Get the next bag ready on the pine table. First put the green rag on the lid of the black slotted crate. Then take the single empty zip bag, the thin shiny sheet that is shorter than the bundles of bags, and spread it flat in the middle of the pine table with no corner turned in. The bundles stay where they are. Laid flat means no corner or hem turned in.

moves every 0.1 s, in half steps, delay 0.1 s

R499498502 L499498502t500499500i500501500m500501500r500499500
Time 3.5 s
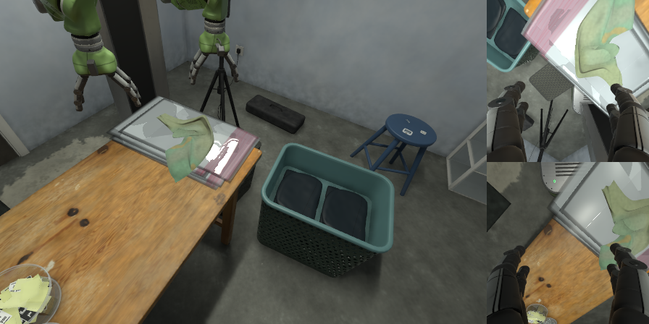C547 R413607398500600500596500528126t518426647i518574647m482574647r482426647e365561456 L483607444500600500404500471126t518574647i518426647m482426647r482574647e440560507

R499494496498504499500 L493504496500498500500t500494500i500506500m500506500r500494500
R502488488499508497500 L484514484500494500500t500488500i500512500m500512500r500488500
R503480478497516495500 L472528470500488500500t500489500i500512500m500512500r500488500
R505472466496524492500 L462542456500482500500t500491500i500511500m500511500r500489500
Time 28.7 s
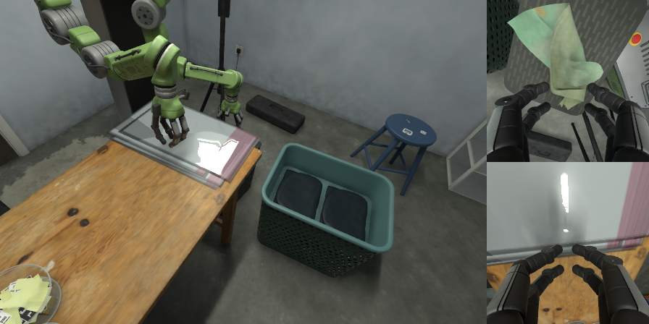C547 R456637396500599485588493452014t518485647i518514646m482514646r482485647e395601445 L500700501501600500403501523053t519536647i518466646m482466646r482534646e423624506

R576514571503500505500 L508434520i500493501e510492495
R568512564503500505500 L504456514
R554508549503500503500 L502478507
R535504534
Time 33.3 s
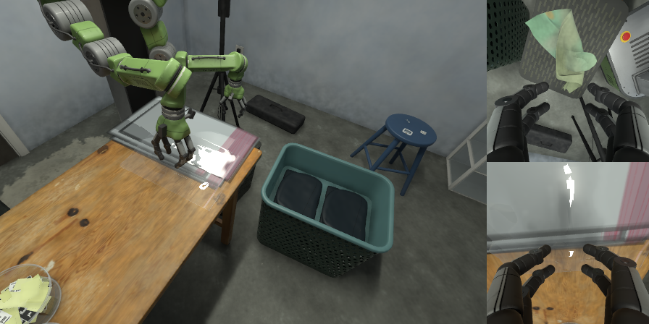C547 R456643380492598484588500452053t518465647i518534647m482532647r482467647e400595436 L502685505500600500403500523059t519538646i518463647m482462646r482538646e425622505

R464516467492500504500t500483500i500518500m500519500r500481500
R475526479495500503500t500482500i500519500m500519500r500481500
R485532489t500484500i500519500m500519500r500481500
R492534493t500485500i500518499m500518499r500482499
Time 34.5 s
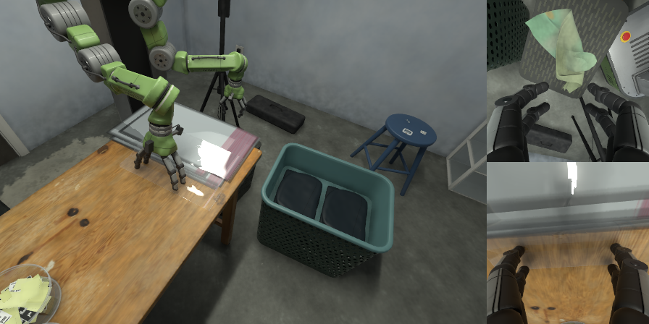C547 R448652372489597480588500452126t518425646i518574647m482574646r482426646e396599434 L502685505500600500403500523059t519538646i518463647m482462646r482538646e425622505

R469502454492502504500
R463500444492502504500
R458502440490502505500t500501500
R459500438490502505500
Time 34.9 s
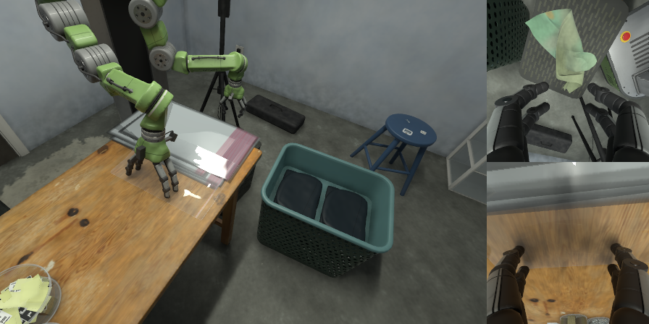C547 R441652361486596475587500451126t518425646i518574646m482574646r482426646e394597430 L502685505500600500403500523059t519538646i518463647m482462646r482538646e425622505

R459500438490502505500
R459500438490502505500t500501501
R460500441490502505500
R460500441490504505500i500499501
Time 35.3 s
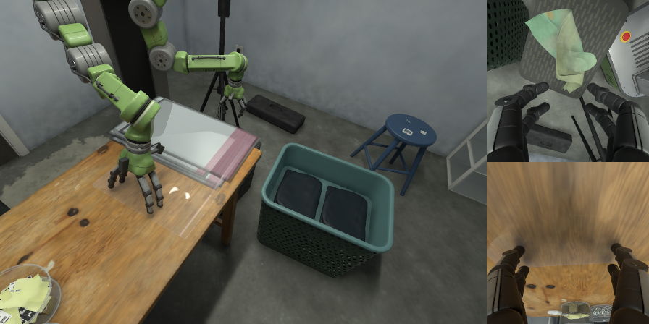C547 R434652350483594470587500450126t518426646i518575646m482574646r482426646e393595426 L502685505500600500403500523059t519538646i518463647m482462646r482538646e425622505

R461500439490504505500
R460502441492502506500
R467502452492500504500
R476502465
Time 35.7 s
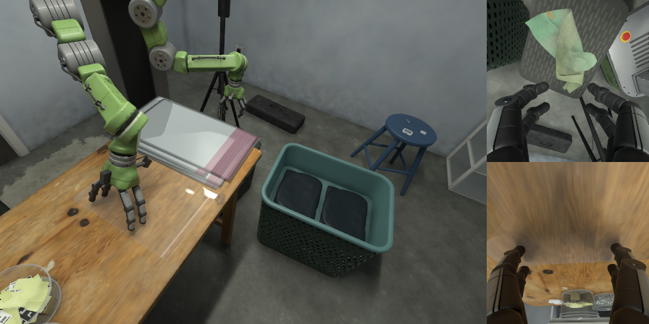C547 R426651337478591465585500448126t518426647i518575647m482574646r482426646e392590419 L502685505500600500403500523059t519538646i518463647m482462646r482538646e425622505

R487502483496500501500
R493502496
hold
Ri500499500
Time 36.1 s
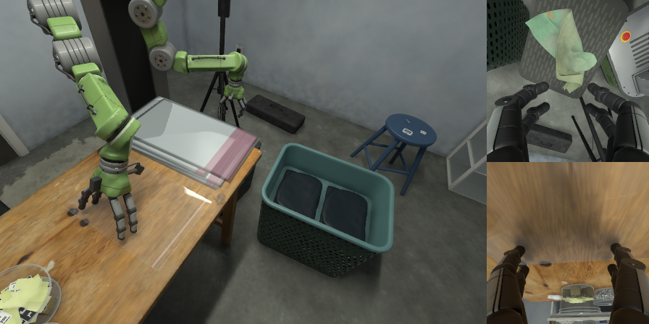C547 R423651332477590462585500448126t518426647i518574647m482574646r482426646e391588417 L502685505500600500403500523059t519538646i518463647m482462646r482538646e425622505

R497500501
R497484503t501501500
R496462507500500500500i500499500
R489434520
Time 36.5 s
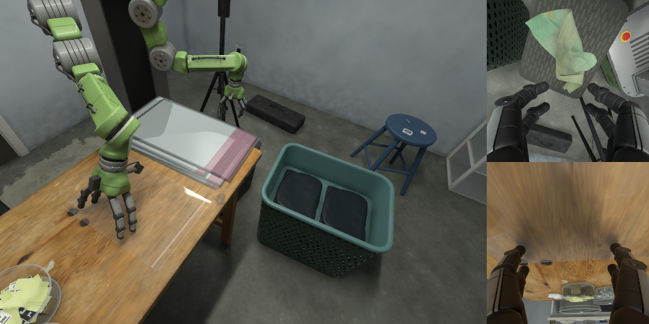C547 R423649332477590462585500448126t519427647i518574647m482574646r482426646e391588417 L502685505500600500403500523059t519538646i518463647m482462646r482538646e425622505

R481420538t500499500
R468422561i500501500
R458430577
R455440580e472526548 Le500502500
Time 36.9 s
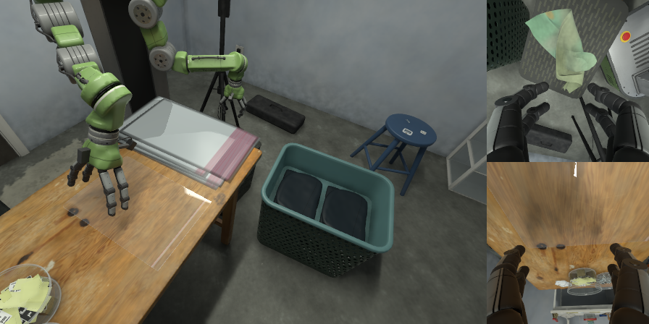C547 R418634341478590462586499448126t519426647i518574647m482574646r482426646e387595423 L502685505500600500403500523059t519538646i518463647m482462646r482538646e425622505

R460446573
R471458558 L500498500
R481474538
R489486520
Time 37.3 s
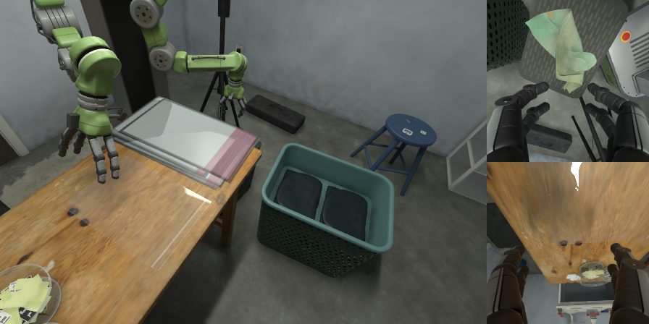C547 R411624355478590462586499448126t519426647i518574647m482574646r482426646e382600433 L502685505500600500403500523059t519538646i518463647m482462646r482538646e425622505

hold
hold
hold
hold
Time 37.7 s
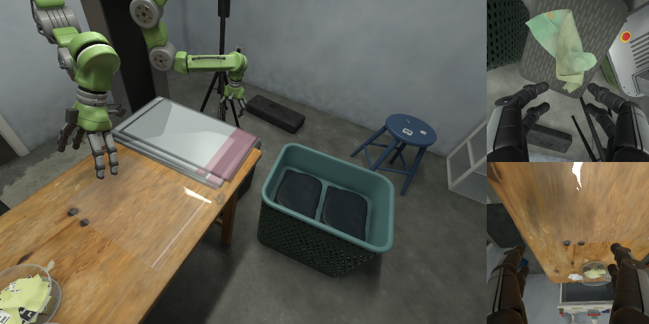C547 R410623356477590462585500448126t519426647i518574647m482574646r482426646e381600434 L502685505500600500403500523059t519538646i518463647m482462646r482538646e425622505

hold
hold
hold
hold
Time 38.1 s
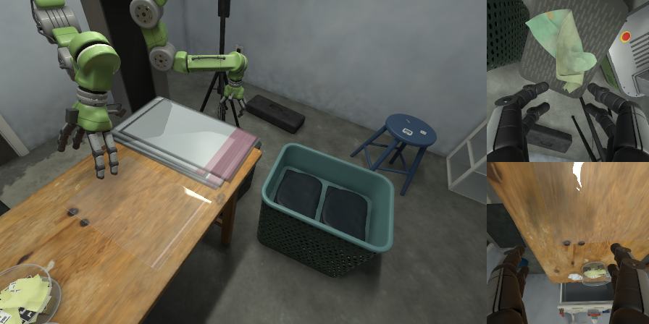C547 R410623356477590462585500448126t519426647i518574647m482574646r482426646e381600434 L502685505500600500403500523059t519538646i518463647m482462646r482538646e425622505

hold
hold
hold
hold
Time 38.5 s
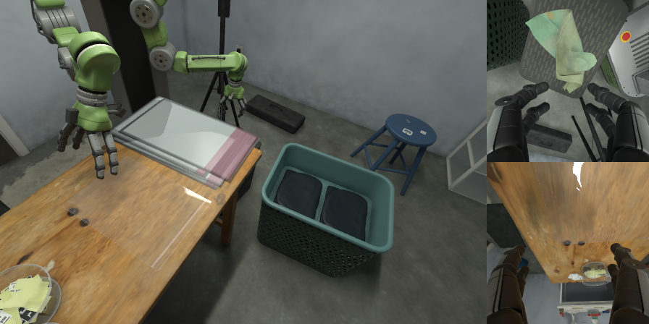C547 R410623356477590462585500448126t519426647i518574647m482574646r482426646e381600434 L502685505500600500403500523059t519538646i518463647m482462646r482538646e425622505

done
